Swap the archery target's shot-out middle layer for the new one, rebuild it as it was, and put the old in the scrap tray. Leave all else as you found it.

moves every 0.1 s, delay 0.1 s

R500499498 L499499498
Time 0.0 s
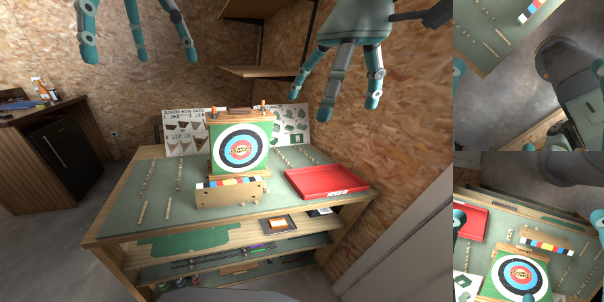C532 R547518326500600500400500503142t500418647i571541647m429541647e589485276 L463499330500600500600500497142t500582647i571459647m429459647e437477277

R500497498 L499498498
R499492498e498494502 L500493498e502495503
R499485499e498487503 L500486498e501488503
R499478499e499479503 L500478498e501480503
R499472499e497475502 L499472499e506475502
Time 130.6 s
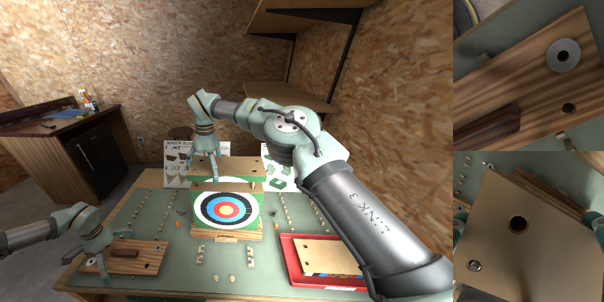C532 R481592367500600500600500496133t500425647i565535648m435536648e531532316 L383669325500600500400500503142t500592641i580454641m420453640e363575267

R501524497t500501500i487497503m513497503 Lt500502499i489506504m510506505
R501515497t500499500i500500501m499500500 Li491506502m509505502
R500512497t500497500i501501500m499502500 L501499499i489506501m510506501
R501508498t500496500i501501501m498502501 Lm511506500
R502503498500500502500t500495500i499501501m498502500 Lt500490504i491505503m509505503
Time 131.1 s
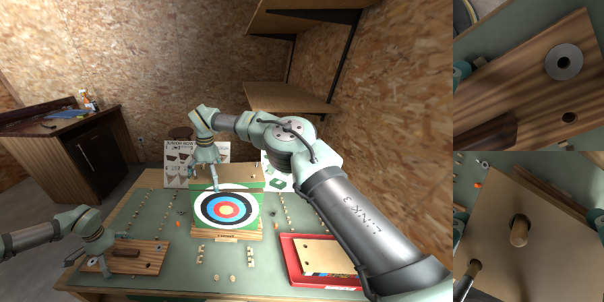C532 R481601367502600500600498497141t500423647i571537646m431537647e532538318 L383671326500600500400500503142t500593641i566463646m433462646e364576268

R502501498t500488495i507507496m492507495 Lt500479508i477512505m522512506
Rt500489494i509509493m491509493 Lt500469509i461521503m538520504
R502498498i508508494m492508494 L501498498t500470508i456523501m543523502
R502496498i503503498m497503498 Li455521500m545520500
R502492498 L500499499t500479505i453520499m546517500
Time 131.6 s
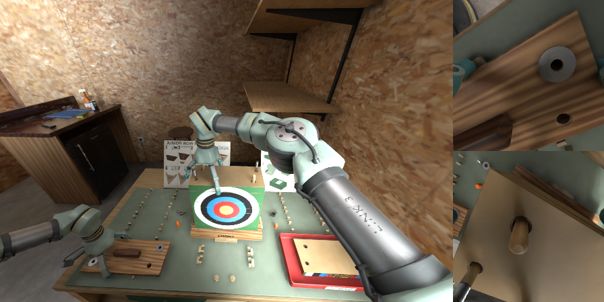C532 R481602367500600500600500497142t500410641i579546641m421546641e533538318 L382671325500600500400500503134t500580646i565466647m435468648e363576267

R501483498m501499501 L500497499
R501473498 L499494499i455518500m547516500
R501461498 L500486499t500480504i455517500m546515500
R503454497t500503503i495497504m504498503 L500475499t500481504i455516500m546514500
R510454496t500511506i488493505m511494505 L501461500t500482504i453516500m546514500
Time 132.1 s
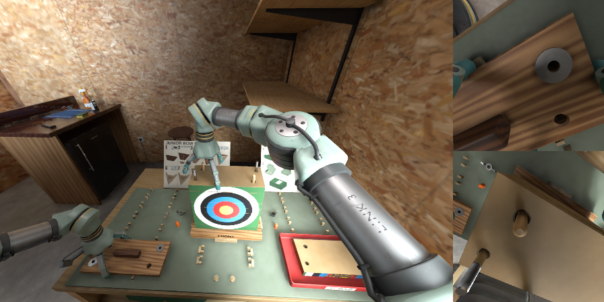C532 R481594367500600500600500497142t500409641i579546642m421546641e532534316 L382670325499600500400499503134t500579646i565466647m436466648e363575266

R519462496t500511505i488493504m511494505 L501449500
R534476495t500510503i489493502m510494503 L502439501t500484504i453515500m546514500
R547488496t500506501i490494501m509494501 L502433502
R560495495i489494500m511493500 L502430504t500485504i452514500m546513500
R567499495t500504500i490494500m510494500 L501430504
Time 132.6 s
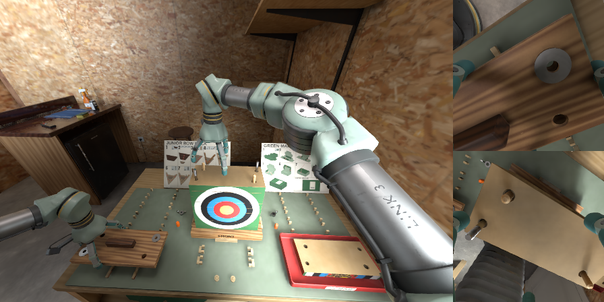C532 R490580366500600501600500497135t500422647i563537647m435538647e541524315 L382649326499600500400499503134t500578647i565465647m436465648e361567262

R570499495t500509500i490494500m510494500 L501429504t500486503i451514499
R570500495t500510500i490494500m511494500 L500429503t500487503m547512500
R570499495t500510500i490494500m510494500 L501429503
R570499494t500509500i490494500m510494500 L500430504t500489502i450514499m548512499
R570499495t500509499i490494500m510494500 L503433507i450513499
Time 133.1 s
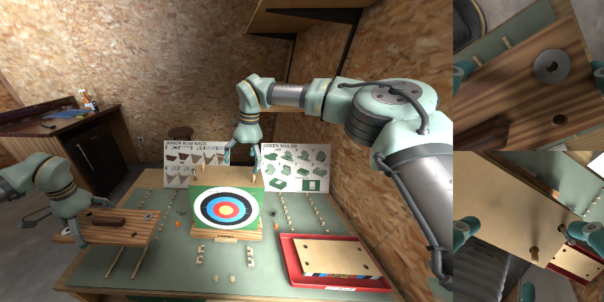C532 R523580365500600501600500497099t500436647i546527647m452527647e574520312 L381616328499600500400499503134t500577647i565464647m436464648e359558261

R570500495t500509499i490494500m511494500 L506436513t500490502i449513499m548511499e509478523
R570501496t500509500i490494500m510494500 L512444523t500491503m549511499e514476533
R569500496500501500500t500510500i490494500m510494500 L517451533i448512499
R563503496500504500500t500510500i491495500m510494500 L523459542t500492502m549510499
R554506496500507500500t500512500i495498500m505498500 L526463548t500493502
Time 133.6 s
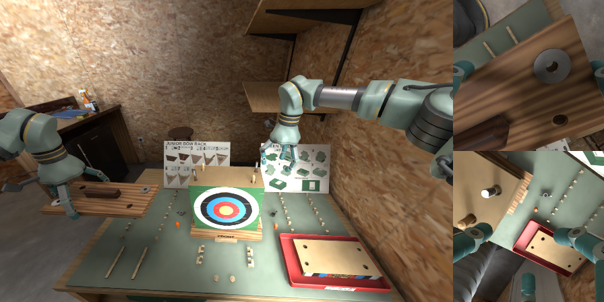C532 R550581364500600501600500496070t500449647i533519647m466520647e592520306 L384593336500600500400500503134t500578647i565464647m436464648e363551271

R543510496500513499500t500512500i496498500m505498500 L532468547m550509499
R533513496500517499500t500512500 L537473542t500494502i447511499
R526516496499521499500t500502500i496497499m504497499 L545480532
R522517496499522500500t500510497i485491494m515491494 L553485522i447512498
R520517496500522500500t500502499i498498499m502498499 L561491513
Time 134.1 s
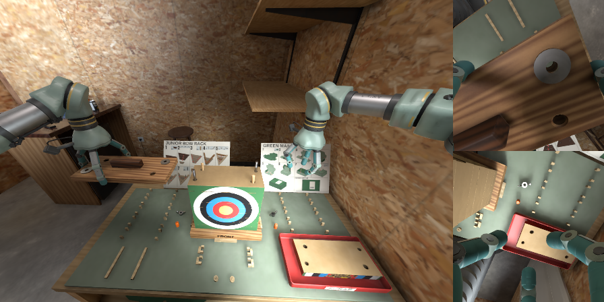C532 R568585363500600500597500477049t500465647i527516647m473516647e603523300 L397580356499600500400499503134t500578646i565464647m436464648e377541291

R518516497500521500500t500513497i489493496m512493496 L567495507
R515513497500517500500t500500502i508505503m492504503 L569497504
R511510498500513500500 L570498504t500494502m551509499
R507504498 L569498504
R502501498m496503501 L569497504
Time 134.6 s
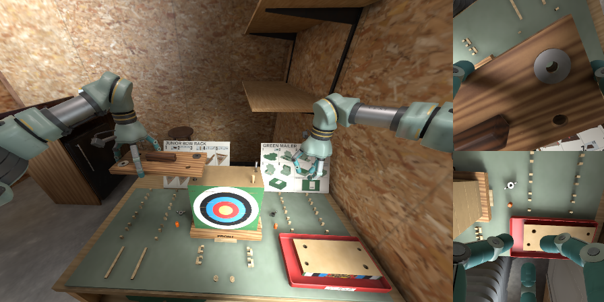C532 R576593363500600500586500449041t500470647i524514646m476514646e608528299 L428579361499600500400499503134t500578647i565464647m436464648e393540306

R500499498500501500500 L568497504t500495501
L568498504
L568498504
L567498504m551510499
L562497503
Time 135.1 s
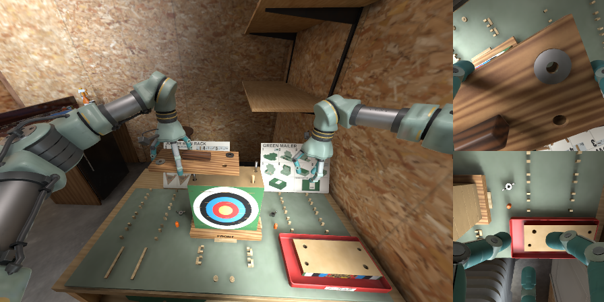C532 R576593363500600500585500447045t500469647i527515646m474515646e608528299 L456579364499600500400499503134t500578646i565465647m436464648e409540316

L554497503
L540497501
L526497500
L512498499
hold
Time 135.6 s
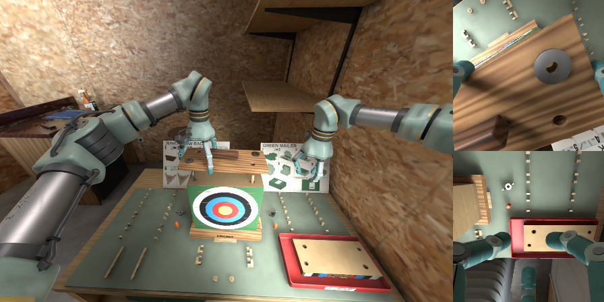C532 R576593363500600500585500447045t500469647i527515646m474515646e607528299 L478579366499600500400499503134t500578646i565465647m436464648e426539321

hold
L498497499500500498500
hold
hold
L499498498
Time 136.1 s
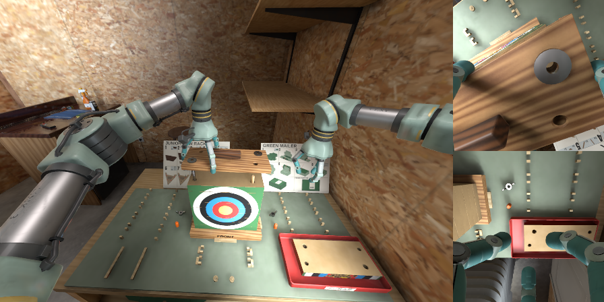C532 R576593363500600500585500447045t500469647i527515646m474515646e607528299 L479579366500600500400500503134t500578646i565465647m436464648e428539322

hold
L498498497
L496498497
hold
hold
L499498498
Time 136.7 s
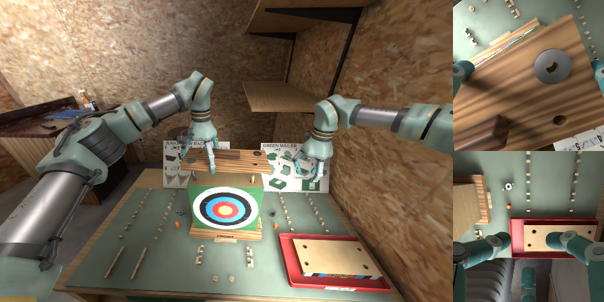C532 R576593363500600500585500447045t500469647i527515646m474515646e607528299 L478579366500600500400500503134t500578646i565465647m436465648e427539322

hold
hold
R499503500500502500500 L500499498
R497509501500504500500 L499501498500499498500
R495521505500508500500 L499504498
R493531508501511500500 L499506498
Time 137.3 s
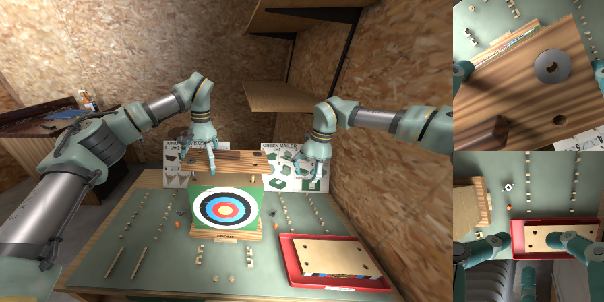C532 R575595363500600499583500445045t500469647i527515646m474515646e607529300 L479580366500600500400500503134t500578646i565465647m436464648e427540322

R492541511501515500500 L499509498500500498500
R491548512501517499500 L499512498
R491551513500518499500 L499513498
R490552514500519500500 L499513498
R490551513500519500500 L499513498
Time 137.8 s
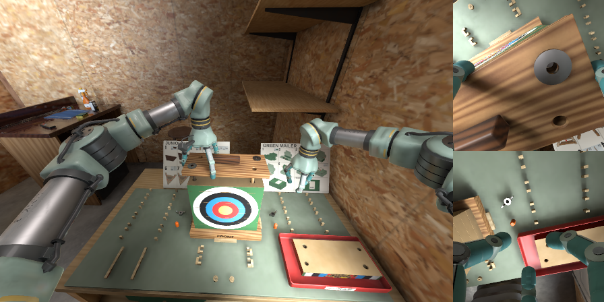C532 R572617370500600499566499425045t500469647i527515646m474516646e602543307 L479586366501600500400501503134t500578646i565465647m436464648e425545322

R490551512501518500500 L499514497
R489549510501514500500 L499513497
R488546508501511500500 L499513497
R487542504501507500500 L500512498
R485540501 L500511498
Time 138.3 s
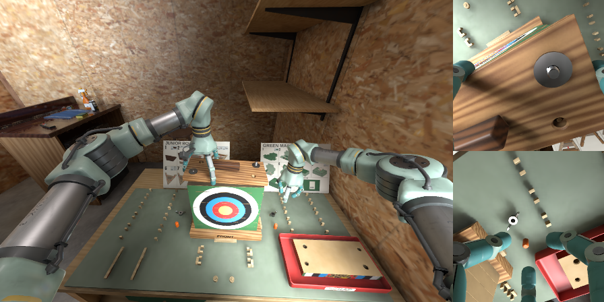C532 R567639375500600500548500412045t500469647i527515646m474516646e595558312 L479593365501600500400501503134t500579646i565465647m436464648e424550322

R484538499 L500508498
R483537499 L499504498
R485534499
R487531498
R490523498
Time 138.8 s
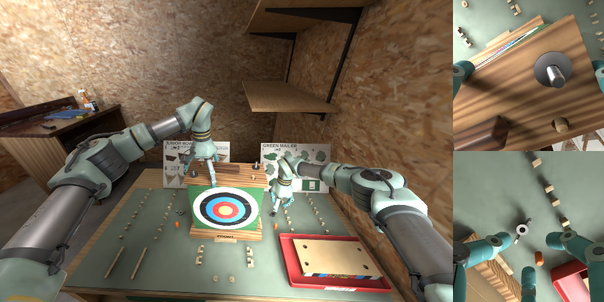C532 R560656375500600500548500412045t500469647i527515646m474516646e588569315 L479595365502600500400502503134t500578646i565465647m435464648e424552322

R493515498
R496506499
R498502498500501500500
hold
hold
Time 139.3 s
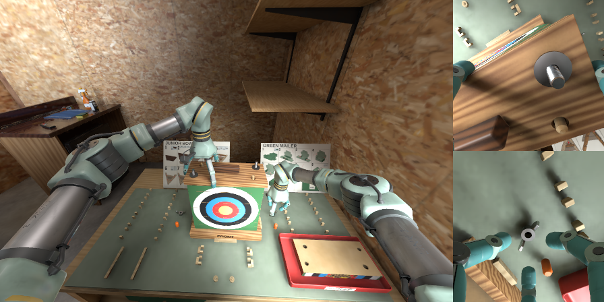C532 R559661375500600500547500412045t500469647i527515646m474516646e585572316 L479595365502600500400502503134t500578646i565465647m436464648e424552322

hold
hold
hold
R501498498
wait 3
L500500498500500501500t500496501i458514501m540513501
Lt500499501i487504503m513503503
Lt500501500i501499500m499499500
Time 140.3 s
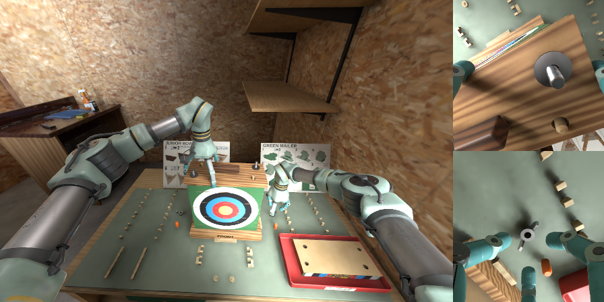C532 R559661375500600500547500412045t500469647i527515646m474516646e585572316 L479595365502600500400502503134t500578646i565465647m435465648e424552323

Lt500502500i502498500m498498500
Lt500503500i502498500m498498500
Lt500504500i502498500m498498500
Lt500510496i510492496m490492495
Lt500509495i510492494m489492493
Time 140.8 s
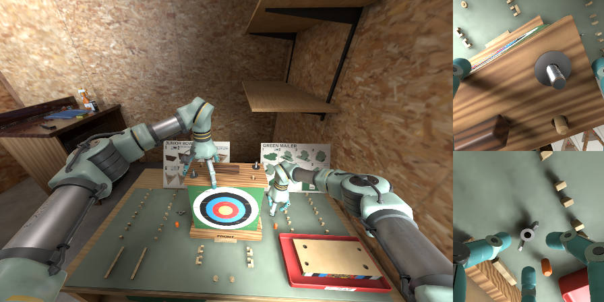C532 R559661375500600500547500412045t500469647i527515646m474516646e585572316 L479596365501600499400501503142t500585645i571461647m429461647e424552323

Lt500506496m492494495
hold
hold
hold
hold
hold
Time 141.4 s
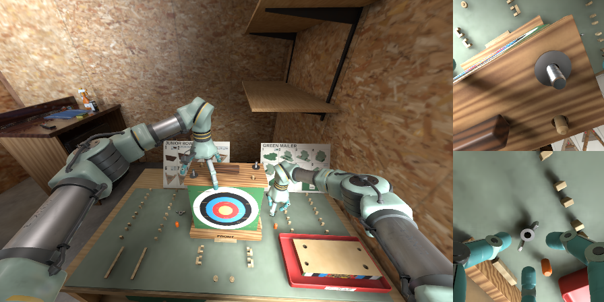C532 R559661375500600500547500412045t500469647i527515646m474516646e585573316 L479596366501600499400501503142t500591641i579455641m421455642e424552323

Li500499500
hold
L499498498
L499494498
L499489498
L500479498
L500470498t500495503i497502502m504502503
L499463498t500487505i490506505m511506505
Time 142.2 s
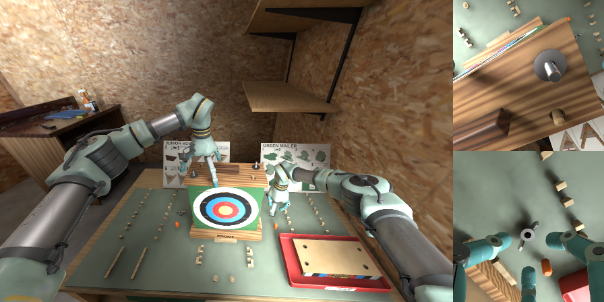C532 R559661375500600500547500412045t500469647i527515646m474516646e585573316 L479591365501600500400501502142t500591641i579454641m421455642e424550323

L495463498500502500500t500488505
L486471499500506500500t500491503i492505504m510505503
L475481500500511500500i491505502m510506501
L459490501500518500500t500497500i488507501m511506500
L447495502500524500500t500496500m510506500
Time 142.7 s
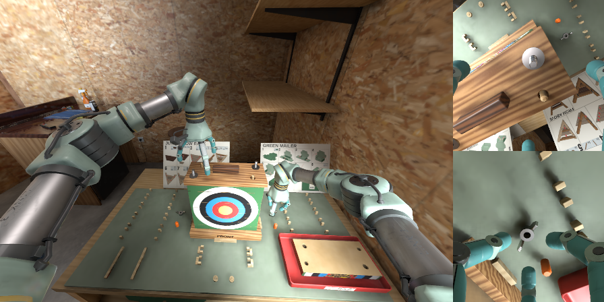C532 R559661375500600500547500412045t500469647i527515646m474516646e585572316 L471579366501600499401501514130t500577647i563463647m439465647e420539320

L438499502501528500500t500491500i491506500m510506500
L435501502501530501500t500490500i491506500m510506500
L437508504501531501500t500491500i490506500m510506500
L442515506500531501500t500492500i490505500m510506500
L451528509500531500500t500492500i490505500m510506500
